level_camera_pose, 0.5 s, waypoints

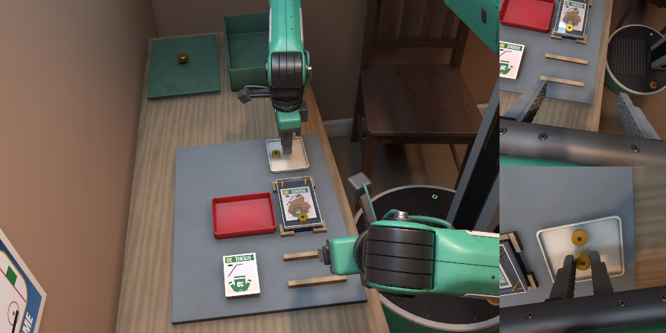R 42 753 824, -1 100 0, -8 0 100, 20. L 127 618 429, -6 79 60, 100 1 10, 90. Camera 1603, -4 70 71, 100 6 0
R510688456499600500492500600020 L532654357494579560600501510090

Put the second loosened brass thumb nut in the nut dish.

R510693456499600500491500600000
